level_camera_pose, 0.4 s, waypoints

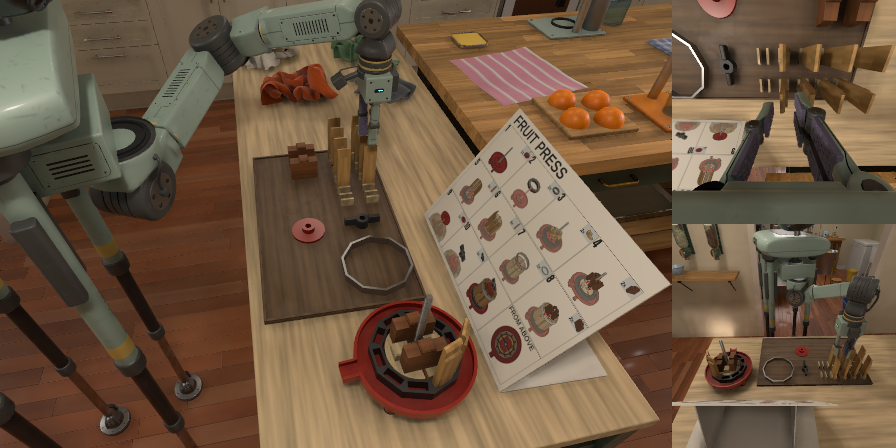R 76 535 809, 0 100 0, -18 0 98, 26. Base. Camera 702, 0 71 70, 100 0 0
R519634452500600500482500598026 B500500500

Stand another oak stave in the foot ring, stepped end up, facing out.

R520647452500600500483500599026
